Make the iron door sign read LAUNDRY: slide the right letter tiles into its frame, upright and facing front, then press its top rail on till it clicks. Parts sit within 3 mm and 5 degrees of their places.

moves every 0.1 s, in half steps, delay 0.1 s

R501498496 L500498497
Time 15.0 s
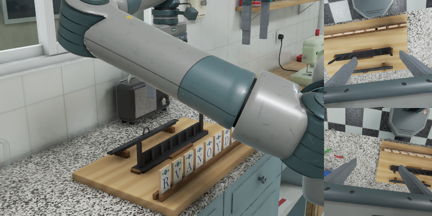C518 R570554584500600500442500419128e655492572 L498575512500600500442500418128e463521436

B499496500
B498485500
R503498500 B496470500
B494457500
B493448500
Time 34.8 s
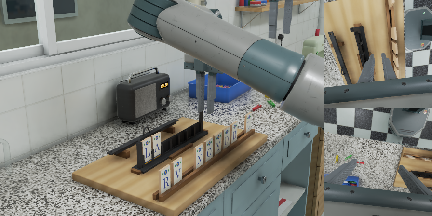C518 R598554614500600500442500419128e683492602 L530601547500600499581500441022e494520471

L623498573
L622502571e578496602
L622508571
L606518562
L580534546
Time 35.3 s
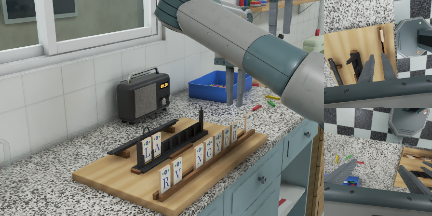C518 R598554614500600500442499419128e682492602 L554601562500600499581500441022e509519492

L549536526
L523526510
hold
hold
hold
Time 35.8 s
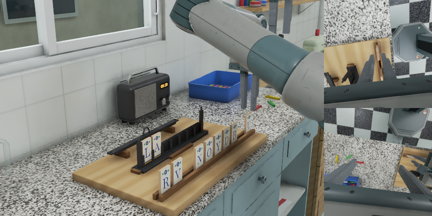C518 R598554614500600500442499419128e682492602 L565607569500600499581500441022e516522501

hold
L501526499
L501550499
L501560499500498500500
L500552497
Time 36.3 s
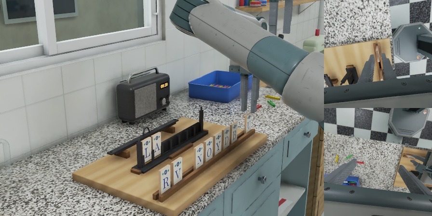C518 R598554614500600500442499419128e682492602 L565610569500600500581500441022e516524502

L500532497
hold
hold
L500500497501500499478
hold
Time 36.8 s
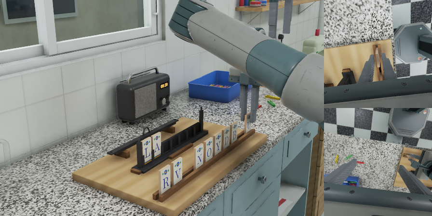C518 R598554614500600500442499419128e682492602 L565617569500600500581500442022e515527503

hold
hold
L503494497
L503476497
L501450496
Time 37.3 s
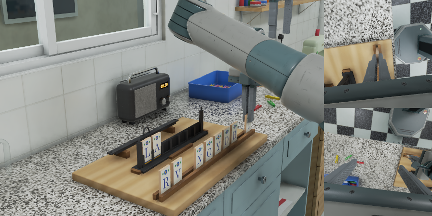C518 R598554614500600500442499419128e682492602 L565617569501600500581499442006e515528503

L501416496
L497388494
L480378487e501436466
L456386473
L426420453
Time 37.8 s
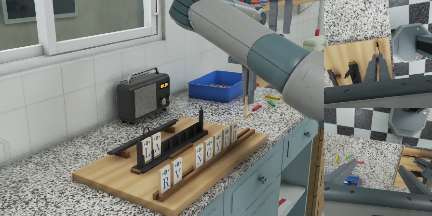C518 R598554614500600500442499419128e682492602 L563599568501600500581500442006e515519499

L401454442
L385480432
L378492429
L377498427
L378498429
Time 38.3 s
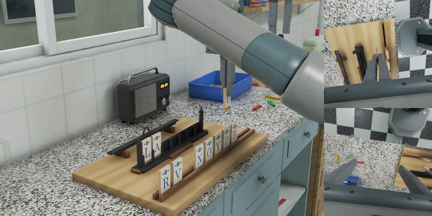C518 R598554614500600500442499419128e682492602 L543591557501600501581500442006e504515483

L378500429e444514407
L378498429
L377498427
L377500427
L378502429
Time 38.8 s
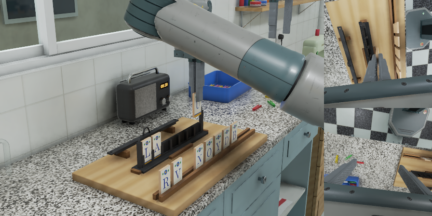C518 R598554614500600500442499419128e683492602 L518591543501600500581499442006e492518464

L382504430
L401512442
L427522455e483520454
L458520472e490512475
Le495506490
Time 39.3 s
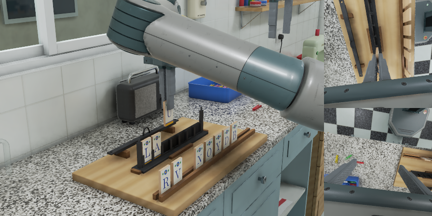C518 R598554614500600500442499419128e683493602 L498594532501600500581499442006e485523448

hold
hold
hold
hold
L500524497
L500546497501500501500
